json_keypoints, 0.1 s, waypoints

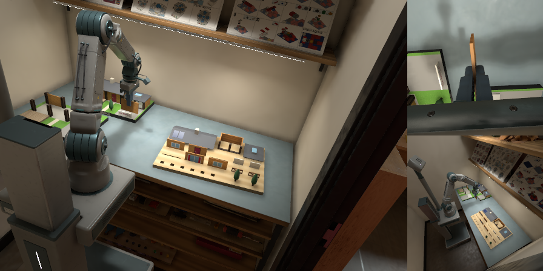R 519 99 177, 0 3 -100, -100 -6 0, 3. Base. Camera -572 -520 854, 82 17 -55, 29 -94 15
{"arm": {"points": [518.8, 95.2, 297.1, 530.5, 99.2, 177.2, 507.6, 97.9, 177.1]}, "base": [0.0, 0.0, 0.000]}

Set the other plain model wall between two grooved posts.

{"arm": {"points": [521.1, 193.0, 297.1, 530.9, 194.3, 177.1, 511.0, 192.5, 177.2]}, "base": [-0.1, 0.0, 0.000]}
